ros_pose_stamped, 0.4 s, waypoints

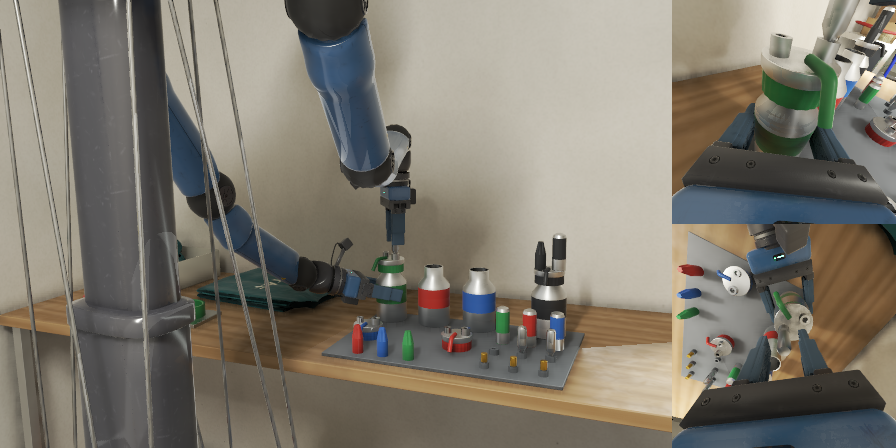R 641 -45 1046, -1 0 -100, 77 64 0, 40. L 649 -29 916, 65 -71 -26, -74 -68 1, 71. Base. Camera -775 -730 1338, 85 51 -16, 51 -86 -3
right_pose: {position: {x: 0.6409, y: -0.0448, z: 1.0459}, orientation: {x: -0.426, y: -0.905, z: 0.001, w: 0.003}}
right_gripper: {position: 0.0403}
left_pose: {position: {x: 0.6495, y: -0.0288, z: 0.9159}, orientation: {x: 0.727, y: -0.317, z: 0.556, w: 0.248}}
left_gripper: {position: 0.0708}
base: {forward: 0.0000, left: 0.0000, turn_left: 0.000}

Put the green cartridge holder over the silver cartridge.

right_pose: {position: {x: 0.6385, y: -0.0632, z: 1.0828}, orientation: {x: -0.360, y: -0.933, z: 0.000, w: 0.003}}
left_pose: {position: {x: 0.6493, y: -0.0287, z: 0.9165}, orientation: {x: 0.727, y: -0.317, z: 0.556, w: 0.248}}
left_gripper: {position: 0.0600}
